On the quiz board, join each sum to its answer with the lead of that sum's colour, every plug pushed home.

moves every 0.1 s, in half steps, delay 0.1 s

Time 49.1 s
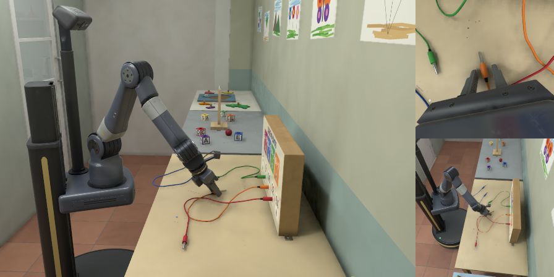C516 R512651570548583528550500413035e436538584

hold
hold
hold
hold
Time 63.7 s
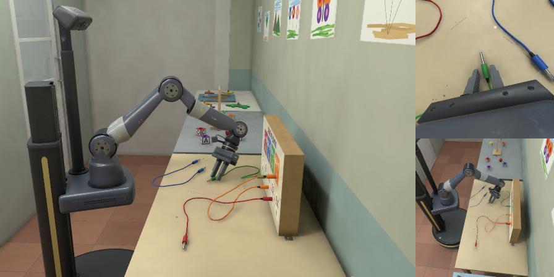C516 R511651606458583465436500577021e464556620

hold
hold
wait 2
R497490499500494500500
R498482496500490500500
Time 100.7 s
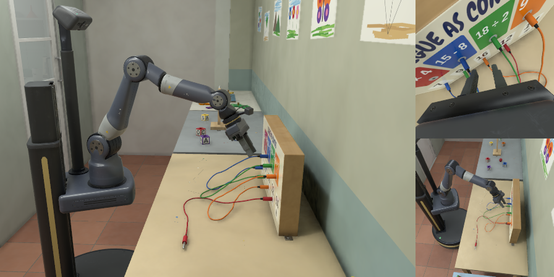C516 R543609563552583480463501407034e436534599

R429512416500538500500
R428518414500536500500
R427522412498534501500
R430526413498532501500
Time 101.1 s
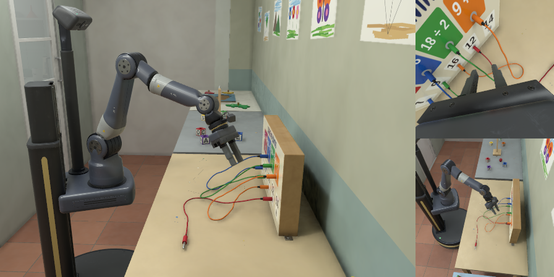C516 R528612544545583466439501421034e429531597

R432528412500532500500
R433530414500532500500
R433534414498532501500
R433536414498532501500
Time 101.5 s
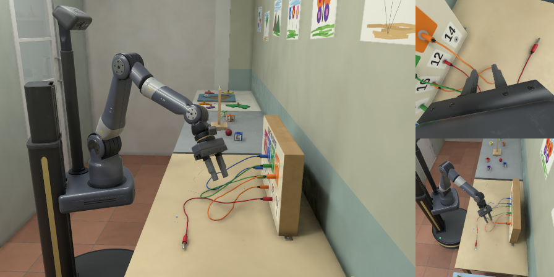C516 R512618525536583456421501438034e427531592

R433538414497534499500
R434542418497536499500
R438546421498538501500
R445548426498538501500
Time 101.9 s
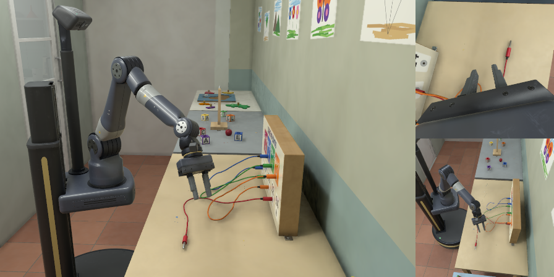C516 R498628506523582448408501461034e428534584

R451548436498538501500
R459548448498538501500
R473544464497534499500
R483540477499528498500
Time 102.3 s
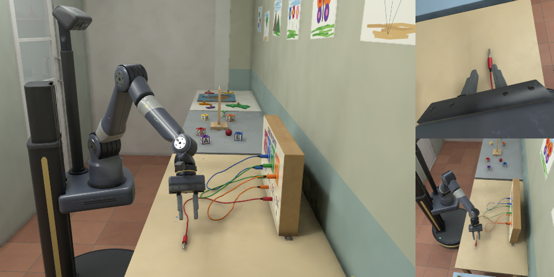C516 R488639493507582443401500489034e433540575

R491528489500518500500
R496516495500510500500
hold
hold
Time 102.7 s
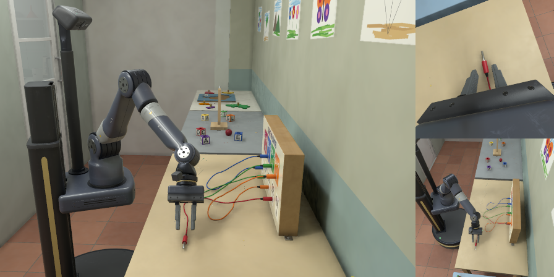C516 R486645490500582443400501501034e437544571

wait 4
R498500501
R498506496498502501500
R499514492498504501500
R501524488500504500500
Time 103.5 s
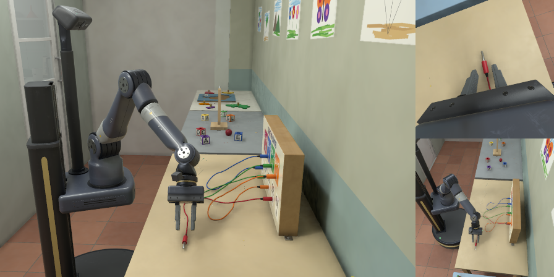C516 R486645490500582442400501501034e437545571

R501530487500504500500
R498522490
R498512495500502500500
hold
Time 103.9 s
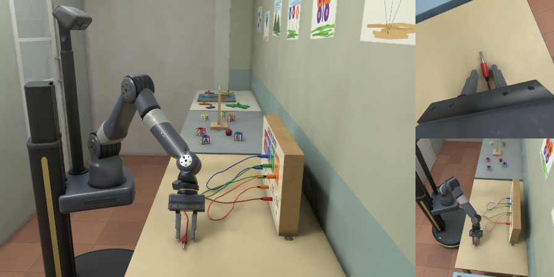C516 R486651488498582442400500504034e440548568

hold
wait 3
R501500502500500500466
hold
hold
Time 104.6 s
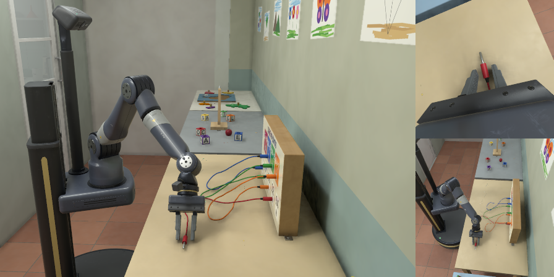C516 R486651487498582442400501505029e440549567

hold
hold
hold
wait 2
R498486501500498500500
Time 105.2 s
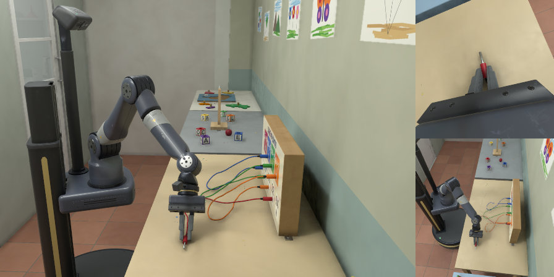C516 R486651487498582442400501505013e440549567

R499470503500494500500
R503444507500486500500
R508422514500476500500
R513408525500470500500
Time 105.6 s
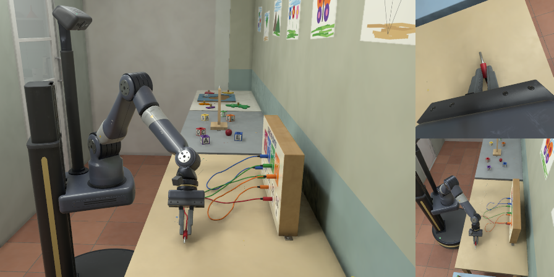C516 R487645488501582442400500499013e437545570

R517406538500466500500
R526412552500464500500
R531420563500464500500
R535430572502464499500
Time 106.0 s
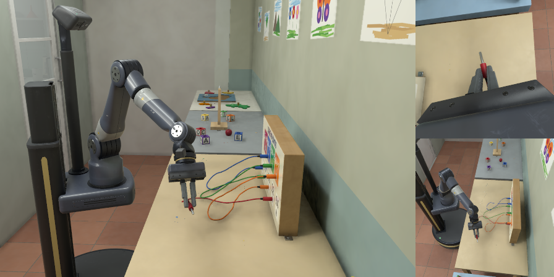C516 R491625496515581444403500474013e428535580

R536438580502464499500
R540448587500464500500
R541458591500466500500
R543466595500466500500
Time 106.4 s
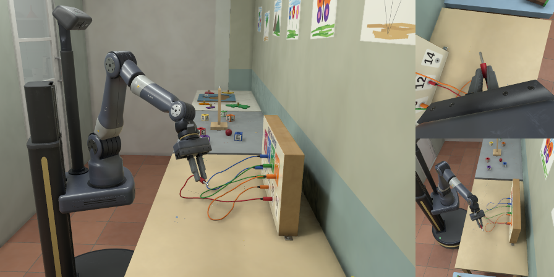C516 R499611513530581450414500449013e420529591

R541472596502468499500
R543478599502468499500
R545484598500468500500
R546490598500468500500
